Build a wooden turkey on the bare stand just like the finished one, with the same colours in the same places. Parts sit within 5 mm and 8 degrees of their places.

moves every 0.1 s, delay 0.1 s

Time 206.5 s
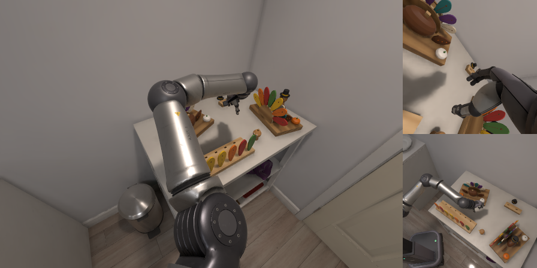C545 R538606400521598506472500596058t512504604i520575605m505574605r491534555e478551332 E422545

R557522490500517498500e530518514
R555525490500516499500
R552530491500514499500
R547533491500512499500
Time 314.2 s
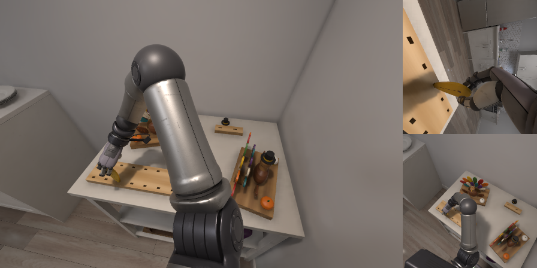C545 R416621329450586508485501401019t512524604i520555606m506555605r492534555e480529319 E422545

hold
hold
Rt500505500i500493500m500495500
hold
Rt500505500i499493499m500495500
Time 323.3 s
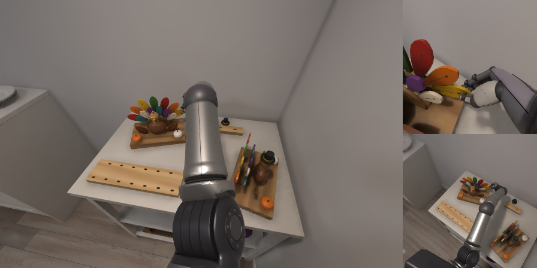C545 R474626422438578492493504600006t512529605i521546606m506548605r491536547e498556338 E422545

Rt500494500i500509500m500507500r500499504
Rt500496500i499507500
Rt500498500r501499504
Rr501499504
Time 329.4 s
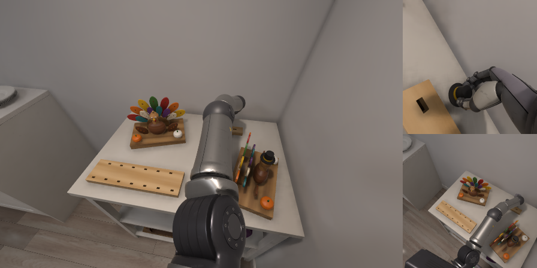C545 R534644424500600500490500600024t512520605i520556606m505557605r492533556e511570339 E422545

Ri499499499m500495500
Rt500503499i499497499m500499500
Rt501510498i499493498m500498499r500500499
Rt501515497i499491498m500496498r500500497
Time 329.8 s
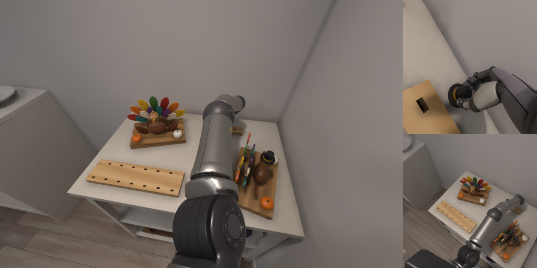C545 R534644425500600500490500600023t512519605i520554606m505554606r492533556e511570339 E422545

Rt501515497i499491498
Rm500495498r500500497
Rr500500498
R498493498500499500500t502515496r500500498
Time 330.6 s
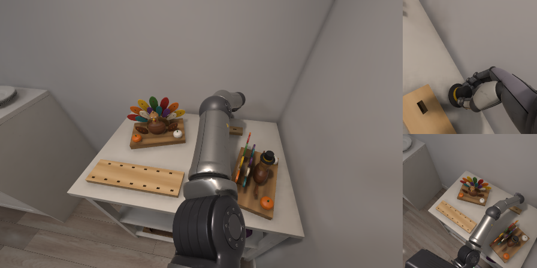C545 R531638424500600500488500599021t512521605i520554606m505554605r492534550e508566339 E422545

R448463483500492500500
R445465482500491500500r500501499
R444467481500489500500t502518495i499489497m500493498r500501499
R444468481500488500500e468470482
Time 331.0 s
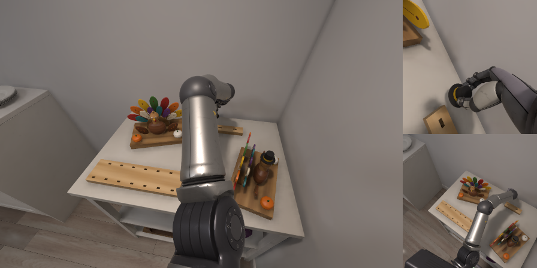C545 R514625418500600500478500598021t512520605i520554606m505554605r492535548e496550336 E422545

R443469481500488500500m500493497r500501499
R443470482499488500500
R442471481499488500500
R443472481500488500500
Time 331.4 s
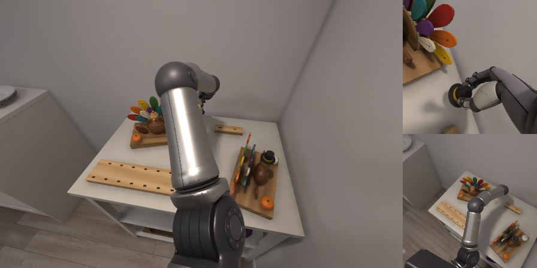C545 R494614412500600500464500593020t512521605i521553606m505554605r492536547e485539328 E422545

R442473481500488500500
R442473481500488500500e474488478
R442474481500488500500e473491479
R441475481500489500500
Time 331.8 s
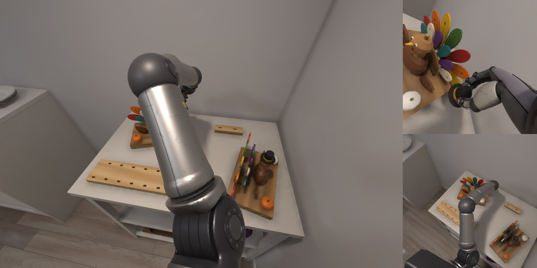C545 R476606407500600500453500588020t512521605i521553606m505554605r492536547e476533320 E422545

R440476481500490500500
R441479481500491500500
R443484482500492500500t504518495i497489496
R454494485499494500500
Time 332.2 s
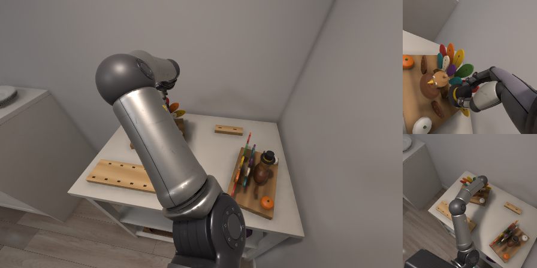C545 R455598401501600500442500581020t512521605i521553606m505554605r492536547e467530312 E422545

R471507490499496500500e488507496
R488513495e494507501
R497511498500499501500
hold
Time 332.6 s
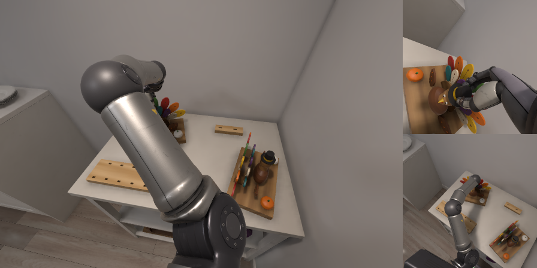C545 R443600397501600500437501578021t513521605i521553606m505554605r492536547e463532310 E422545

hold
hold
hold
R501500501500500501500
R501501503500500502500
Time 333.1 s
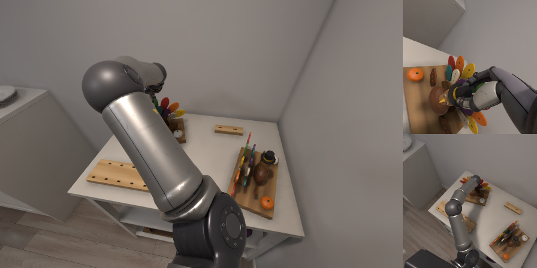C545 R443600397500600500437500578021t513521605i521553606m505554605r492536547e463532310 E422545

R501502503
R501503501
R500504499
R500505499
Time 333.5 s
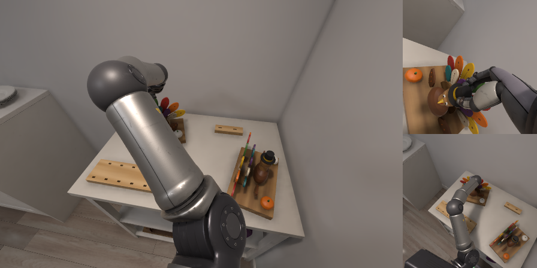C545 R443601398498600500437499578021t513521605i521553606m505554605r492536547e464533311 E422545

R500507499
R501509499
hold
hold
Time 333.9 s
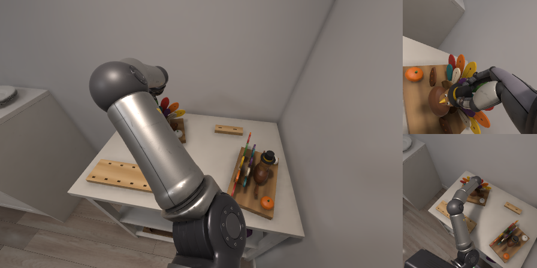C545 R443604398498600500437499578021t513521605i521553606m505554605r492536547e464533312 E422545

hold
R500499499t502518495
hold
Rt501514497i498492498m500495499
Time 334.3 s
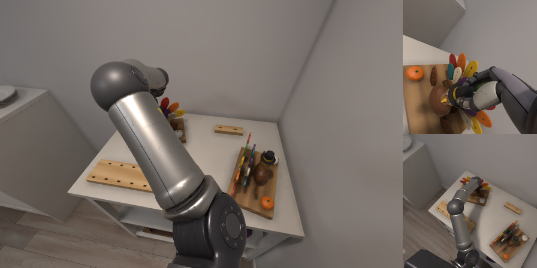C545 R443605398498600500437499578021t513521605i521553606m505554605r492536547e464533312 E422545

Rt501505499i499497499m500498499
Rt500499500i500501500m500501500
Rt500498500i500502500m500502500
Rt500497500i500503500m500503500
Rt500496500i500504500m500504500
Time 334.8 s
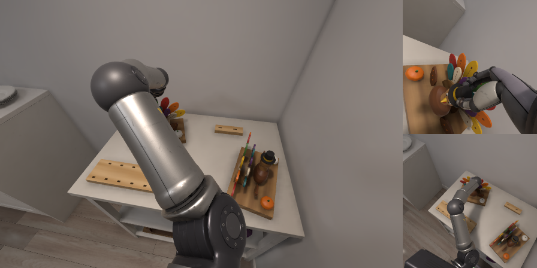C545 R443605398498600500437499578025t512518605i521556606m505555605r492536547e464533312 E422545

Rt500490499i500513499m500512500r500499504
Rt500492499m500512500r500498505
Rt500495500i499508499r500498506
Rr500499505
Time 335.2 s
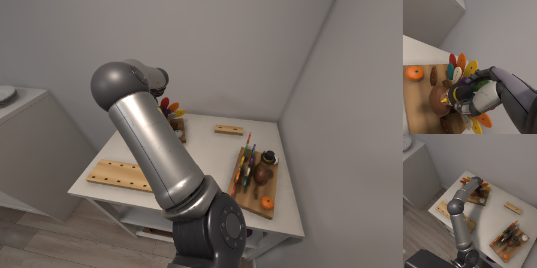C545 R443605398498600500437499578045t512510604i521568605m505567605r492534551e464533312 E422545

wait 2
Rt500501500
hold
R500497499
R500487499
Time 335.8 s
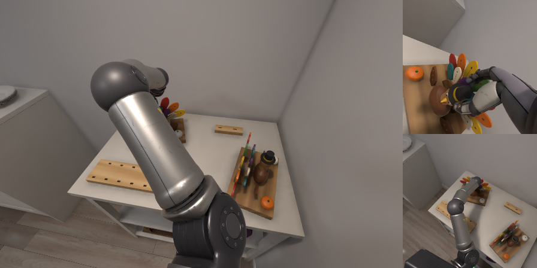C545 R443605398498600500437499578047t512510605i520569605m505569605r492534555e464533312 E422545

R498474497
R489463490
R479457482e487491476
R469455476
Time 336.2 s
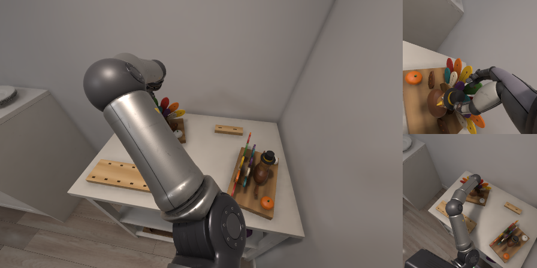C545 R442598397498600500437499578047t512510605i520569605m505569605r492534555e464531310 E422545

R465455473
R463456472
R464460473
R469473476
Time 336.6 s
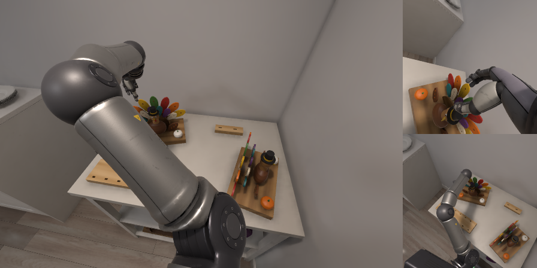C545 R429580388498600500437499578047t512510605i520569605m505569605r492534555e458528299 E422545

R476488481
R486498489
hold
R499500498
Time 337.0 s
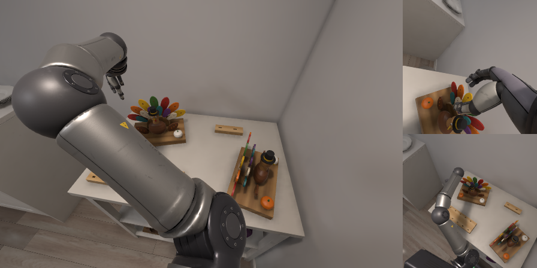C545 R421576382499600500437499578047t512510605i520569605m505569605r492534555e455528293 E422545

hold
hold
hold
hold
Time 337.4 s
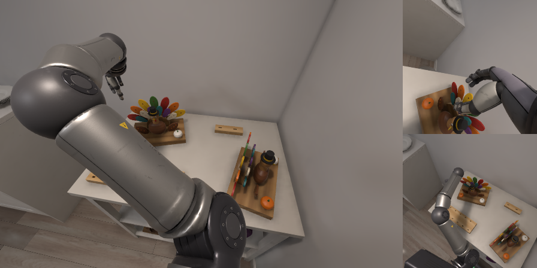C545 R421576382498600500437499578047t512510605i520569605m505569605r492534555e455528293 E422545

hold
hold
hold
hold
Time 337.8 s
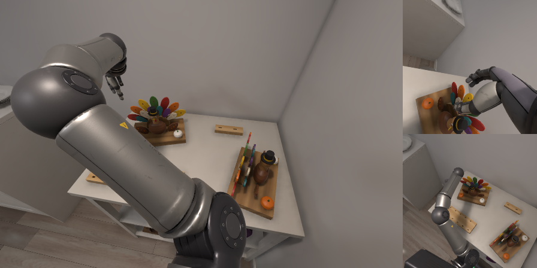C545 R421576382498600500437499578047t512510605i520569605m505569605r492534555e455528293 E422545

done
